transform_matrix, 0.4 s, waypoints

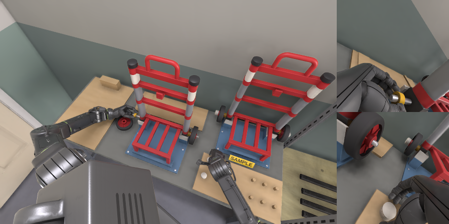R 495 -51 26, -3 13 -99, 98 21 0, 40, tips 12 13 104, 19 66 105, 5 65 105, -8 34 56, -18 33 50. L 441 399 77, 21 -97 -12, -97 -22 7, 16, tips 13 -23 104, 20 -52 105, 5 -51 105, -8 -36 47, -18 -35 43. Base. Camera 127 -75 890, 45 34 -83, 61 -79 0
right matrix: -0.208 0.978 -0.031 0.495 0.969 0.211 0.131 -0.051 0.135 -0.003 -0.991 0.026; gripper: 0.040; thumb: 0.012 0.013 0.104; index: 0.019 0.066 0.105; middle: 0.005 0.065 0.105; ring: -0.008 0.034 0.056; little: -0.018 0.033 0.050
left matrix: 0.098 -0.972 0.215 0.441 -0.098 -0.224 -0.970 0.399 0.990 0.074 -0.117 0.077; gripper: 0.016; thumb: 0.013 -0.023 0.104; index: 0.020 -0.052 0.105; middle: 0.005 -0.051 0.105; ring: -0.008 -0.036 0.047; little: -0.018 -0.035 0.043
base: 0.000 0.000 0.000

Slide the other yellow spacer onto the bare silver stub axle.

right matrix: -0.208 0.978 -0.031 0.495 0.969 0.210 0.131 -0.051 0.135 -0.002 -0.991 0.026; thumb: 0.013 0.013 0.104; middle: 0.005 0.066 0.106; little: -0.017 0.033 0.050
left matrix: 0.098 -0.972 0.215 0.446 -0.096 -0.225 -0.970 0.380 0.991 0.074 -0.115 0.077; gripper: 0.001; thumb: 0.014 -0.033 0.102; index: 0.019 -0.046 0.104; middle: 0.005 -0.048 0.104; little: -0.018 -0.034 0.043
